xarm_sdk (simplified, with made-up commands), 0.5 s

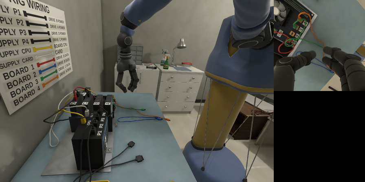R 125 -890 948, -5 10 -99, -55 83 11, 16, tips 0 -20 176, 15 19 178, -15 18 178. Base. Camera 787 -902 1231, -91 9 -41, 7 100 7
arm.set_servo_cartesian([125.1, -890.4, 947.5, 173.7, 1.0, -146.4])
arm.set_gripper_position(90)
arm.move_thumb(0.0, -20.0, 176.4)
arm.move_index(15.2, 18.8, 178.1)
arm.move_middle(-15.2, 18.4, 178.1)
base.move(0.0, 0.0, 0.0)

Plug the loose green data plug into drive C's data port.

arm.set_servo_cartesian([124.2, -868.2, 948.8, 175.3, -0.1, -131.3])
arm.set_gripper_position(91)
arm.move_thumb(0.0, -19.9, 176.4)
arm.move_index(15.2, 18.3, 177.6)
arm.move_middle(-15.2, 18.5, 178.0)
